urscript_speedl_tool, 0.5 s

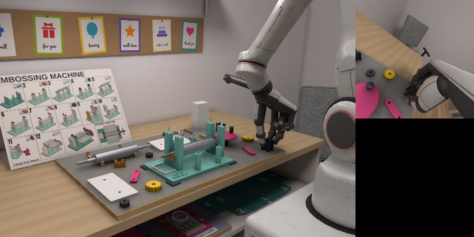R 316 356 1039, 0 100 0, 82 0 58, 31, tips 21 41 177, 34 93 178, 9 93 178, -14 57 94, -30 56 84. Base. Camera 415, 0 27 96, 100 -2 0

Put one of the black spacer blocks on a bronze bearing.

speedl(in_tool([0.001, 0.000, 0.003, 0.00, 0.00, 0.00]), a=5)
rq_move(216)
set_thumb([0.000, 0.011, -0.001])
set_index([0.000, -0.011, -0.001])
set_middle([0.000, -0.011, 0.000])
set_ring([0.000, 0.000, 0.000])
set_little([0.000, 0.000, 0.000])
set_base([0.000, 0.000, 0.000])
